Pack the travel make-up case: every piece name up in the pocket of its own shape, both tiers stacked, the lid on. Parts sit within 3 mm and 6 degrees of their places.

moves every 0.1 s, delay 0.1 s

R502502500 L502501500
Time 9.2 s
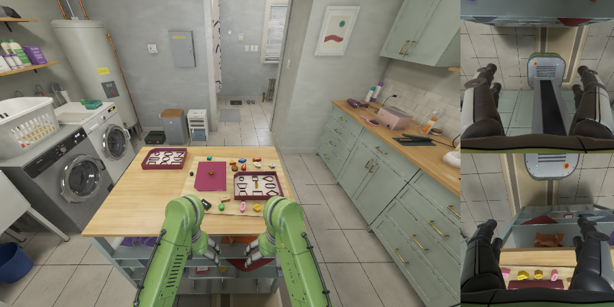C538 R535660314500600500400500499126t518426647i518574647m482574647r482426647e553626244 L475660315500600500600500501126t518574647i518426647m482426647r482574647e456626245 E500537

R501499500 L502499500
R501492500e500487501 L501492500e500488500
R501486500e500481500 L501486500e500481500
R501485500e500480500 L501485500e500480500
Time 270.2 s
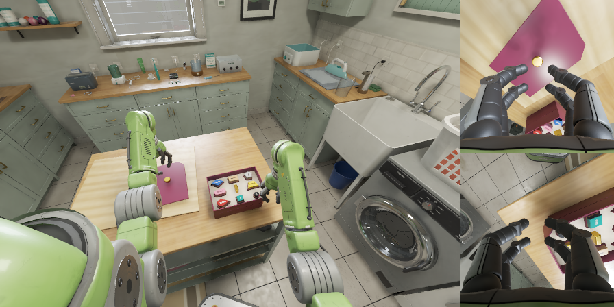C547 R547661341499600501401499516024t518480647i518520647m482520647r482480646e545626267 L420656377500600500547500588031t518524647i518477647m482477646r482523647e438609302 E515545

R528501484498505499500
R515501490
R506500495
R501500497
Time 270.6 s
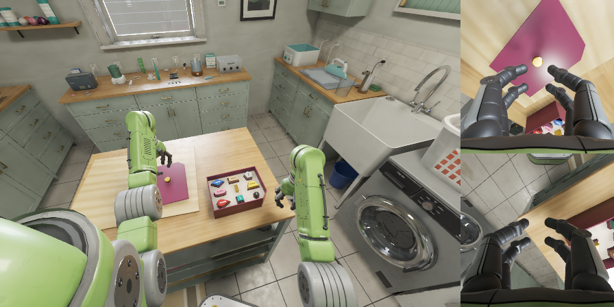C547 R557661336500600500402500522024t518480647i518520647m482520647r482480646e550626262 L420656378500600500547500588031t518524647i518477647m482477646r482523647e438609302 E515545

hold
Re504482501
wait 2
L498511499500501500500
R498500498 L498521499
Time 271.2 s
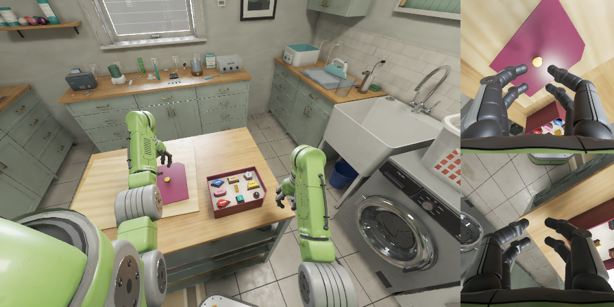C547 R558661335500600499402500522024t518480647i518520647m482520647r482480646e550625261 L420656378500600500547500588031t518524647i518477647m482477646r482523647e438609302 E515545

L498527498
L498527499
L498527498
L498525499
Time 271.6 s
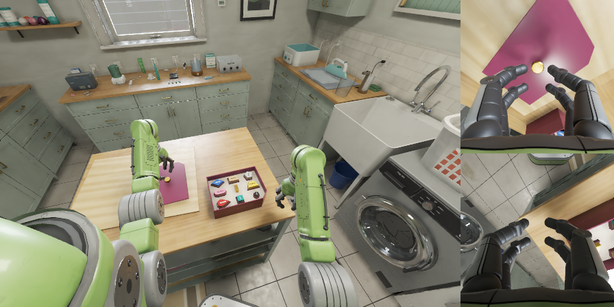C547 R558661335500600499402500522024t518480647i518520647m482520647r482480646e550625261 L420667378500600500548500588031t518524647i518477647m482476646r482523647e438614302 E515545

L499523498
L499520498
L499517498
L498513499
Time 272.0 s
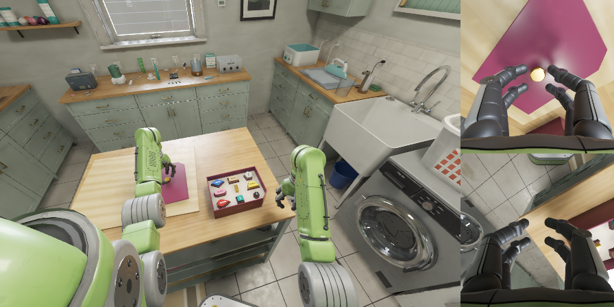C547 R558661335500600499402500522024t518480647i518520647m482520647r482480646e550625261 L420676378500600500548500588031t518524647i518477647m482476646r482523647e438618301 E515545

L498509499
L499507499
L499505498
L499503498
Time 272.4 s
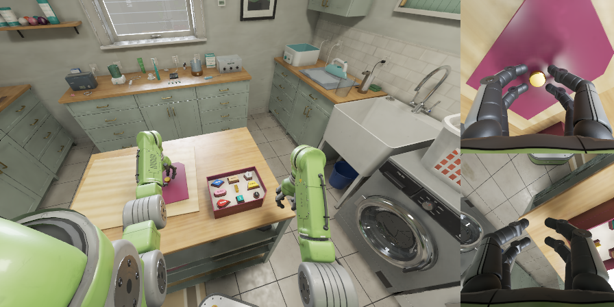C547 R558661335500600499402500522024t518480647i518520647m482520647r482480646e550625261 L420679378500600500548500588031t518524647i518477647m482476646r482523647e438620301 E515545

hold
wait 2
Lt500494500i500505500m500504501r500495500
hold
Lt500494499i500505500m500504500r500495500
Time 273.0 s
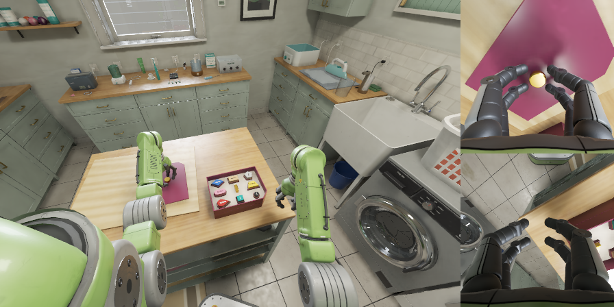C547 R558661335500600499402500522024t518480647i518520647m482520647r482480646e550625261 L420679378500600500548500588026t518521647i518478647m482478647r482522647e438620301 E515545

Lt500494500i500505500m500506500r500495500
Lt500494500i500505500m500506500r500495500
Lt500495500i500505500r500495500
Lt500496500i500506500m500506500r500495500
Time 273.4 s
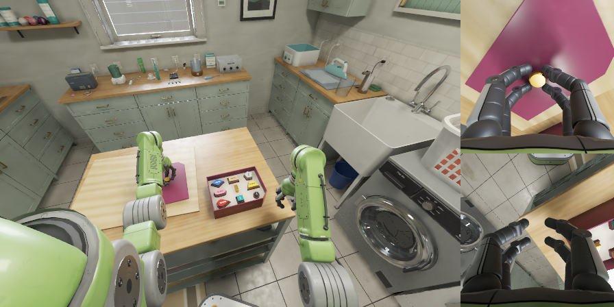C547 R558661335500600499402500522024t518480647i518520647m482520647r482480646e550625261 L420679378500600500548500588013t518513647i518484647m482484647r482516647e438620301 E515545

Lt500499500i500503500m500503500r500497500
Lt500494498i500508497m500509497r500492497
Lt500489495i500514493m500515493r500486493
Lt500490496i500512494m500513494r500487494
Lr500490496
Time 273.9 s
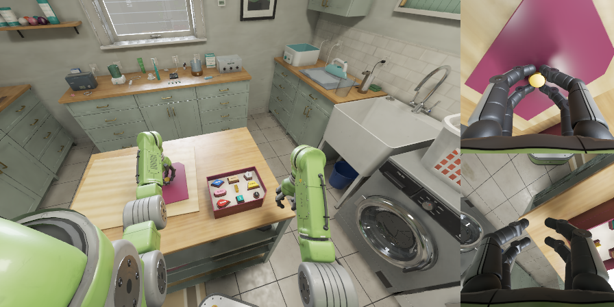C547 R558661335500600499402500522024t518480647i518520647m482520647r482480646e550625261 L420680378500600500548500588003t518509646i518490646m482490646r482510645e438620301 E515545

R500500495500501500500 L499499499r500490496
R502499490500503500500 L499496499t500493496i500511495m500512494r500489495
R507499481501505500500 L499489498
R513500470501506499500 L498482498
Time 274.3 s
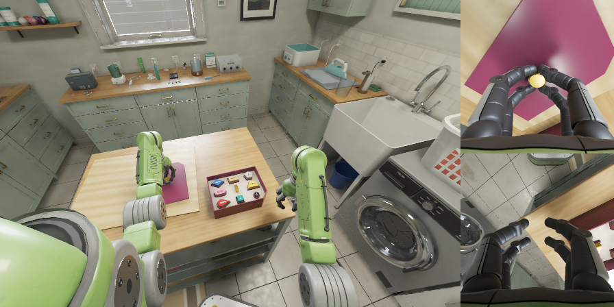C547 R558661334500600499403500524024t518480647i518520647m482520647r482480646e551625260 L420679377500600500548500588000t519508645i518491645m482490645r482510645e438620301 E515545

R516501463500507500500e507499476 L499476498t499493497r500488495e504493509
R516500463500506500500 L499471498i500512495m500513494r500486494
R512500471500504500500 L500470498500501499500t499491496i500514493m500515493r500485493
R507502481 L502471498499502499500m500516493r500484493
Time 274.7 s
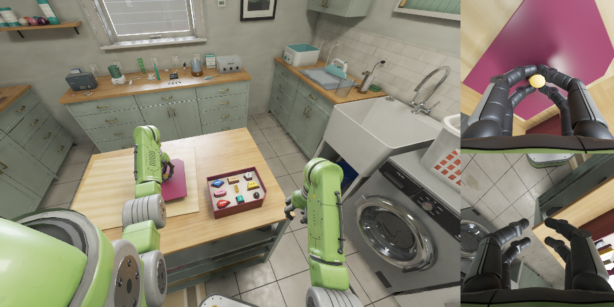C547 R565662322500600501405499532024t518480647i518520647m482520647r482480646e551626248 L420671378500600501548500588000t519506645i518492645m482491645r482510645e438619301 E515545

R503501491499501499500 L508474498499505500500
L515478497500509500500m500515493
L522486494500514500500
L529492492500518500500t499493496i500512494m500513493r500486493
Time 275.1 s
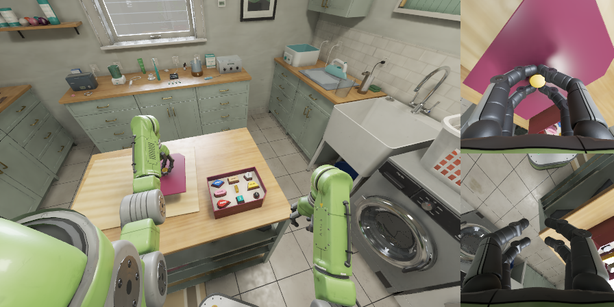C547 R568662317500600500406500534024t518480647i518520647m482520647r482480646e552627243 L424660377500600500554500584000t519506645i518493644m482492645r482510645e440614301 E515545

L537497490499521500500
L543499489499524500500t499494497i500511495m500512494r500487494
L547500488499526499500
L548501488500527499500t499492496i500514494m500515493r500485493
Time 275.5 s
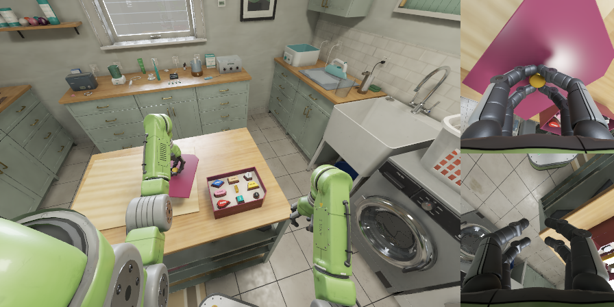C547 R567662317500600500406500534024t518480647i518520647m482520647r482480646e551626244 L439657374499600500576501565000t519506644i518492644m482491645r482509645e446613297 E515545

L548501488500528499500
L548500488500528499500
L549500488499527499500
L549500488500527500500
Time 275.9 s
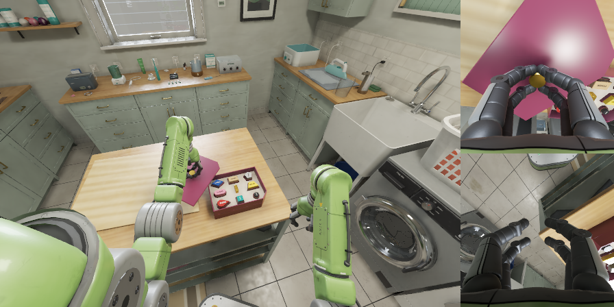C547 R567662317500600500406500534024t518480647i518520647m482520647r482480646e551626244 L459658370500600500595500531000t519506644i518493645m482491645r482509645e454613292 E515545

L549500489500527500500
L548500488500527499500i500512494m500514494
L547500488499526499500
L546501488499525499500
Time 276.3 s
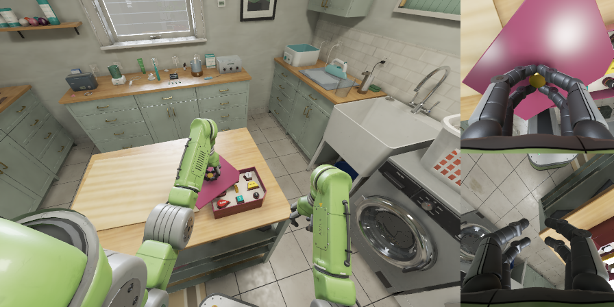C546 R567662317500600500406500534024t518480647i518520647m482520647r482480646e551626244 L480657366499600500600501493000t519506644i518493645m482491645r482509645e461612290 E515545

L543500489500523499500t499493497m500513494r500486494
L538500490500519499500
L530500491500515499500
L522500493500511499500t499493497i500510495m500512494r500487494
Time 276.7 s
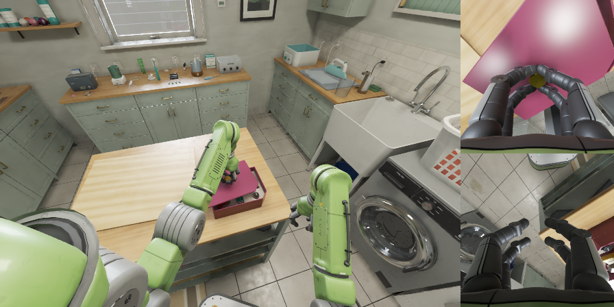C547 R567662317500600500406500534024t518480647i518520647m482520647r482480646e551626244 L498658363499600499592501461000t519506645i518493645m482491645r482510645e468610290 E515545

L514500495500506499500t499494497m500511494r500488494
L508500496500503499500i500509496m500510495r500489495
L502500497t499495497i500508496
Li500509496
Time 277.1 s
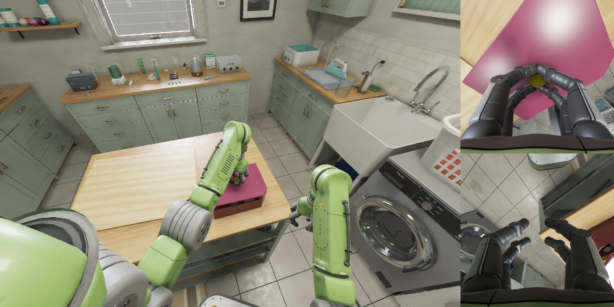C546 R567662317500600500406500534024t518480647i518520647m482520647r482480646e551626244 L506658361500600499587500451000t519506645i518493645m482491645r482510645e471610290 E515545

Lt499494497
Lt499492497i500512494m500513494r500486494
Lt499491496i500514493m500515493r500484493
hold
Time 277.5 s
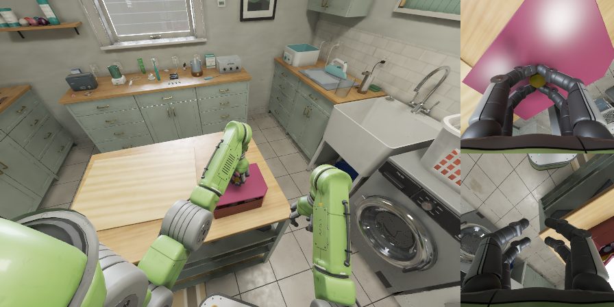C547 R567662317500600500406500534024t518480647i518520647m482520647r482480646e551626244 L507658361500600499587500451000t519506645i518493645m482491645r482510645e471610290 E515545

Lt499492496i500512494m500514493r500486493
Lt499493497i500511495m500512494r500487494
Lt499494497i500510495m500511495r500488495
R497500498 Lr500489495
Lt499495498i500509496m500510496
